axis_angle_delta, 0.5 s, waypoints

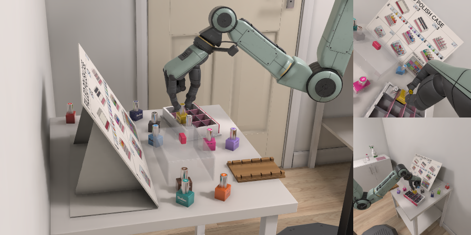R 548 -81 90, -2 -5 -100, 99 13 -3, 3, tips 19 40 149, 21 72 151, 8 54 76, -13 52 67. Base. Camera 865 1153 632, -22 -88 -42, -97 23 2

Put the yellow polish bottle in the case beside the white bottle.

position: -0.4 -0.4 -2.2; rotation: 0.71 -0.70 0.00 3.5; gripper: 0.0; thumb: 0.1 1.0 -0.2; index: 0.2 -0.9 -0.4; middle: 0.0 0.0 0.0; ring: 0.0 0.0 0.0
base: 0.0 0.0 0.0
